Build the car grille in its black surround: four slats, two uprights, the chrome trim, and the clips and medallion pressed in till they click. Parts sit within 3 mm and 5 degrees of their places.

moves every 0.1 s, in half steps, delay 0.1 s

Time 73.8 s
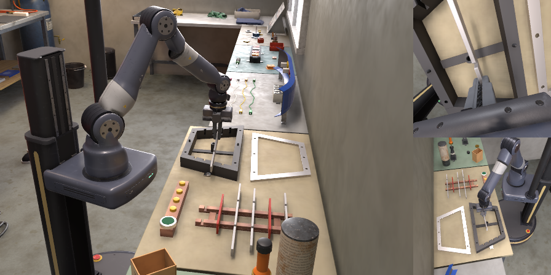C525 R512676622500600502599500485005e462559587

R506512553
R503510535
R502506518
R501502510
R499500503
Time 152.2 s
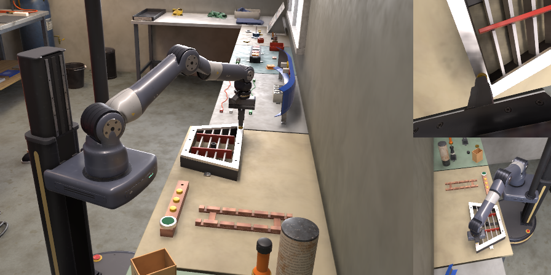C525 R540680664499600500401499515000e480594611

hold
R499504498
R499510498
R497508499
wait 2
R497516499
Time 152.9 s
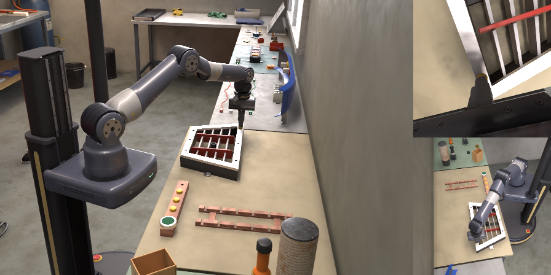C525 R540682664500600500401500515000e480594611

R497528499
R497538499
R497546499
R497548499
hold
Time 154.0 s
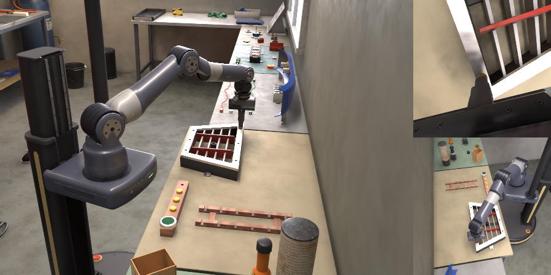C525 R540682664499600500401499515000e480595611

R496478495
R493472485
R487476473
R474484452
R465490431
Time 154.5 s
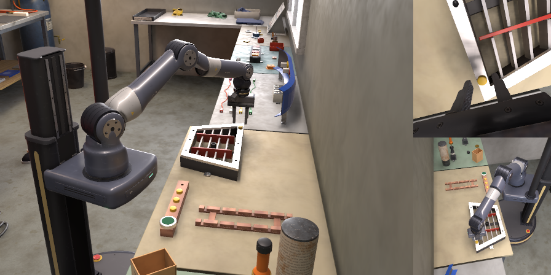C525 R538677660500600500401500515039e478589609

R458494415
R453498406
R449500401
R447500399
R447500401
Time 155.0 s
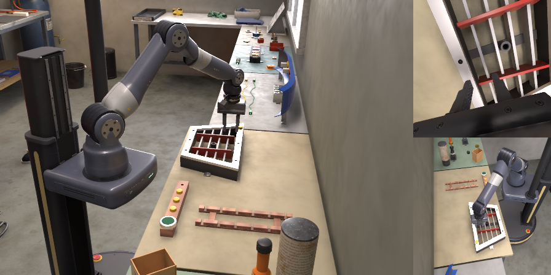C525 R525676636500600500401500515039e471570596

R449500401
R449500399
R449500399
R450498403
R449498401
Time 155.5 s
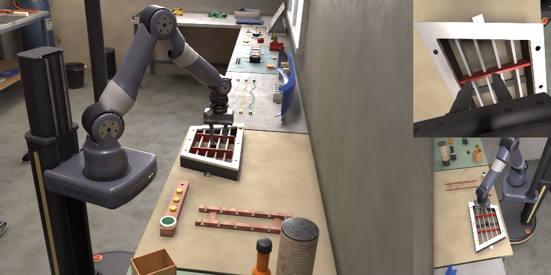C525 R511676609500600501401500515039e462557582

R449500401
R449500399
R450500398
R451500400
R449500401
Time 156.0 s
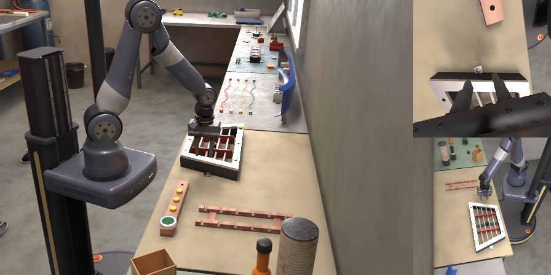C525 R498676582500600501401500515039e452549568

R449498401
R450502398
R452506402
R457512411
R463518426
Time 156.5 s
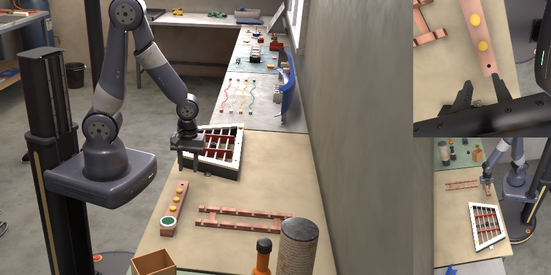C525 R484677556500600501401500515039e443545557

R475520447
R483518466
R491512480
R494508489
hold
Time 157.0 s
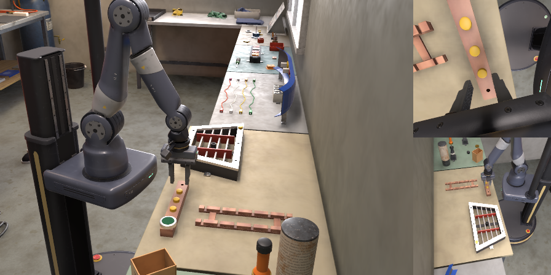C525 R479681545500600501401500515039e445545551

R499500498
hold
hold
R500508500
R500516500
R497526499501500502500
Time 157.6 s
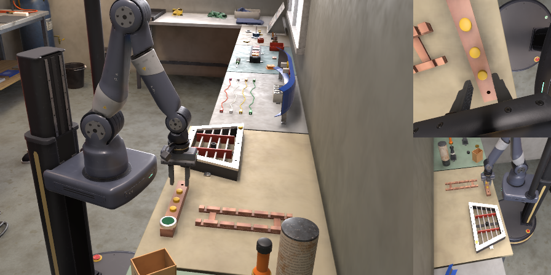C525 R478683545500600500401500515039e446546551

R497532499
R500528500
R500520500
hold
R497502499
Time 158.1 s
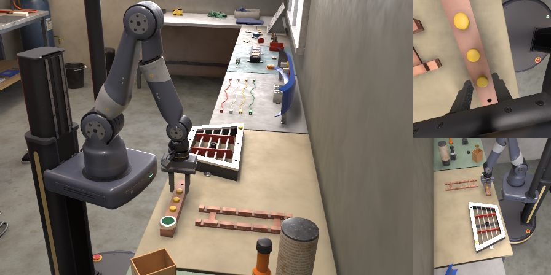C525 R478689545499600501401499515039e456549549

hold
R500500500502500499461
R500500500
R499500498500500500500
hold
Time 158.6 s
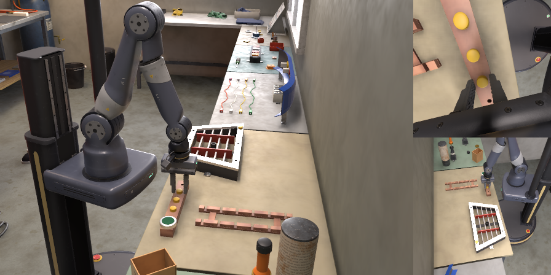C525 R478690545499600501401499515025e456550549

hold
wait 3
R498488501
R498476501
R498458501
R501442502
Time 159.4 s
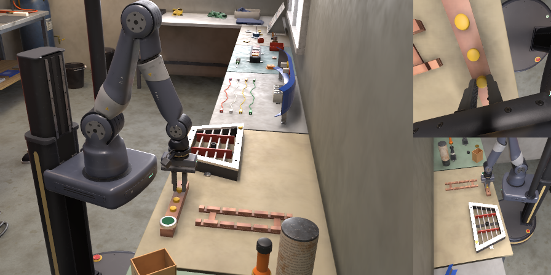C525 R478687545499600501401499515020e453548549

R501436516
R503438537
R506454563
R507470586
R508486603
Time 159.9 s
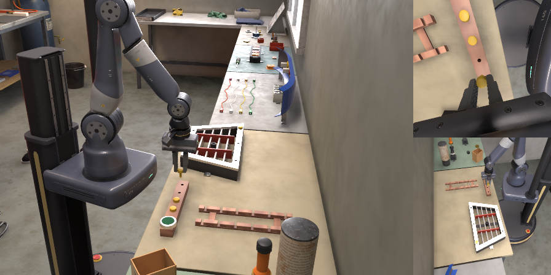C525 R479672553499600501401499515020e434542555

R508496609
R509500613
R507502613
R507502613
R509500613
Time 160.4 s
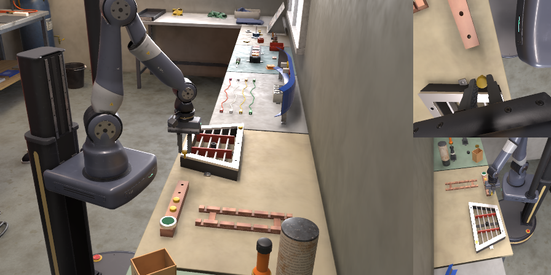C525 R482670581499600500401499515020e436543563

R508500611
R508502611
R508502611
R508502611
R508500611
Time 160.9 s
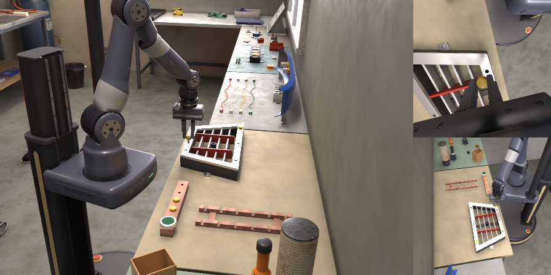C525 R484670612499600500401499515020e443547577

R508500611
R508504609500500500500
R509508606
R507512594
R506516578
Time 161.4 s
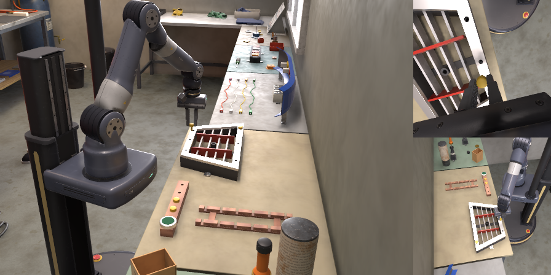C525 R487671642499600499401499515020e448555594

R503518556
R503516535
R502510518
R501506508
R499502503
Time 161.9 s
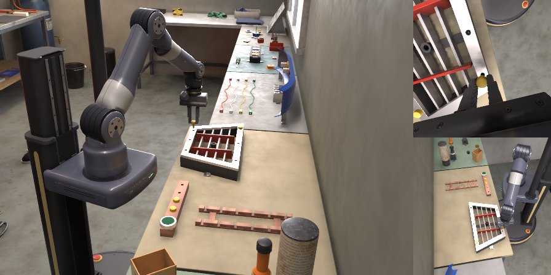C525 R488675656499600500401499515020e451562604

hold
hold
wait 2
R499504498501500497500
R499510498
R499514498
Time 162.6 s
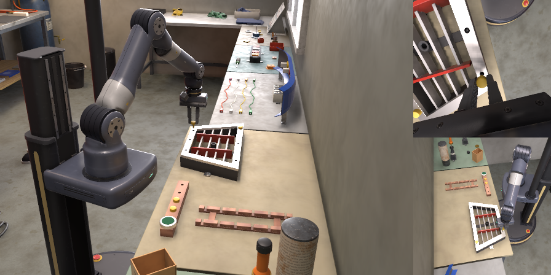C525 R488676657500600500401500515020e451562604

R499516498
R499518498
R499520498
R499520498
R499514498
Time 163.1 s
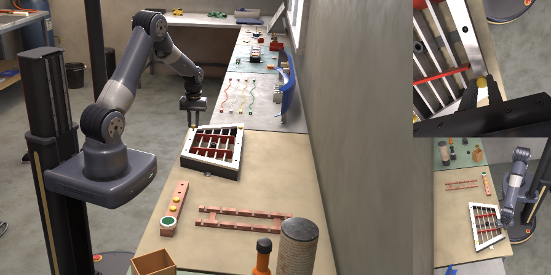C525 R488681657500600500401500515020e453564606

R499508498
R499506498
hold
hold
R499504498500500500510
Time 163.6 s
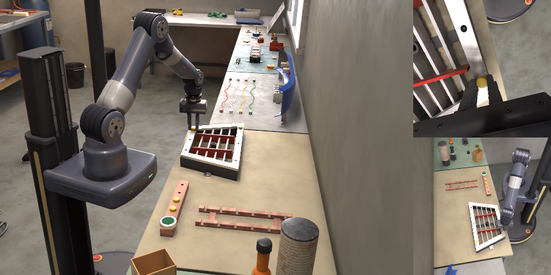C525 R488683657500600500401500515020e453565607

R499504498500500500508
hold
hold
R499490498
R500476500500502500500
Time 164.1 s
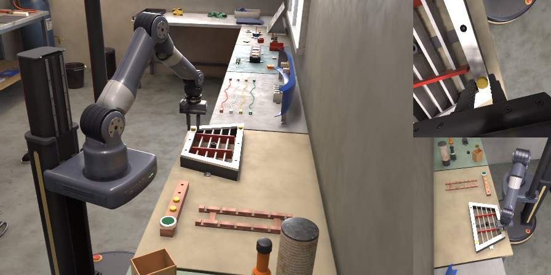C525 R488684657500600500401500515028e453566607

R500474500
hold
R499496498
R499498498500500500472
hold
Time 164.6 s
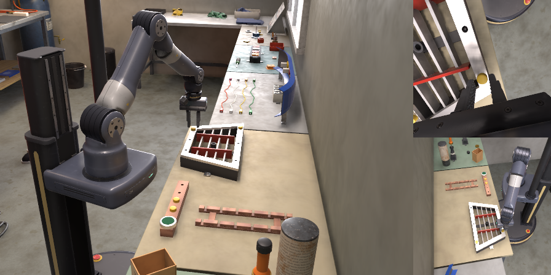C525 R488680657500600500401500516027e452564606

hold
hold
hold
hold
R499500498
R499506498
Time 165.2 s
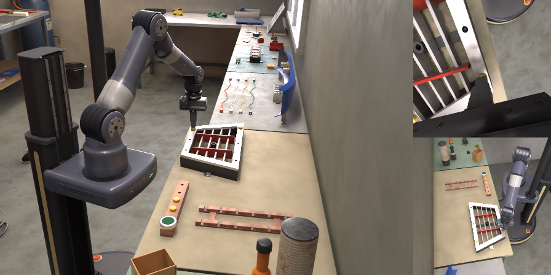C525 R488680657500600500401500516000e452564606

R499512498
hold
hold
hold
R500512500
R500522500
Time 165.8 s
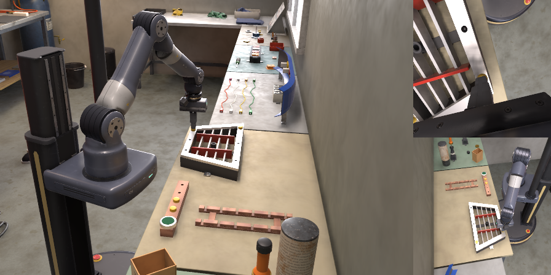C525 R488681657500600500401500516000e453565606

R500530500
R500536500
R499538498
hold
hold
R499526498
